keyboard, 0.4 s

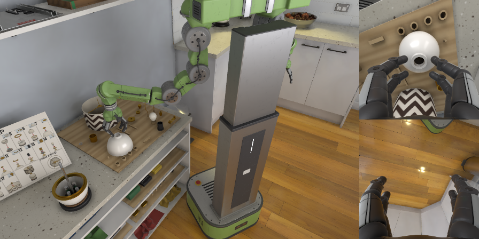R 667 834 1521, 0 100 0, -94 0 34, 126, tips 18 -74 147, 18 74 147, -18 74 147, -18 -74 147. L -360 845 1012, 0 100 0, -82 0 -57, 45, tips 19 30 146, 18 -31 146, -18 -31 147, -18 31 147. Base. Camera 1734, -2 61 79, 100 3 0

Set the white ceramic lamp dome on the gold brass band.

L> f21 s1
